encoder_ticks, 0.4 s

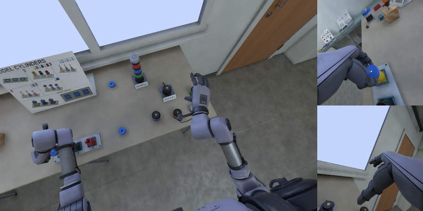R joints -19 14 140 148 50 -125, 457 -266 1124, 72 -12 -68, 57 -46 68, 96, tips 15 -12 123, 26 105 124, 5 106 125, -16 106 122, -40 102 103. L joints 11 17 82 -20 -98 96, 430 501 934, 0 0 -100, 20 -98 0, 37, tips 15 -19 124, 23 -70 126, 5 -71 125, -12 -43 56, -28 -40 51. Torso joints 598. Base. Camera 213 -19 1685, 34 -12 -93, -34 -94 0
1833,2206,3642,3734,2617,625,96,15,-12,123,26,105,124,5,106,125,-16,106,122,-40,102,103,2169,2244,2986,1824,930,3137,37,15,-19,124,23,-70,126,5,-71,125,-12,-43,56,-28,-40,51,598,0,0,2048

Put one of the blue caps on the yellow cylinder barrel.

1833,2206,3642,3734,2617,625,96,15,-12,123,26,105,124,5,106,125,-16,106,122,-40,102,103,2168,2238,2956,1818,958,3149,22,17,-39,120,22,-60,123,5,-62,122,-12,-42,56,-27,-40,51,598,0,0,2048
